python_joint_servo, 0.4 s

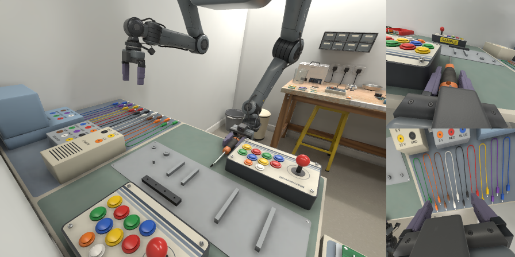R joints -31 -6 8 136 9 -95 -19, 275 -290 205, 17 0 -99, 0 -100 0, 94. L joints -34 -1 -19 57 34 61 20, 186 180 15, 100 0 -5, 0 -100 1, 43. Torso joints 635. Base. Camera 753 401 400, -71 -52 -48, -60 80 4
right.servo_j([-0.546, -0.108, 0.144, 2.382, 0.149, -1.661, -0.330])
right.gripper.move(0.094)
left.servo_j([-0.602, -0.011, -0.331, 1.001, 0.589, 1.067, 0.349])
left.gripper.move(0.043)
torso.move(0.635)
base.move(0.000, 0.000, 0.000)

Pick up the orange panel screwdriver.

right.servo_j([-0.545, -0.109, 0.145, 2.382, 0.149, -1.662, -0.331])
left.servo_j([-0.602, -0.010, -0.331, 1.001, 0.589, 1.062, 0.345])
left.gripper.move(0.023)
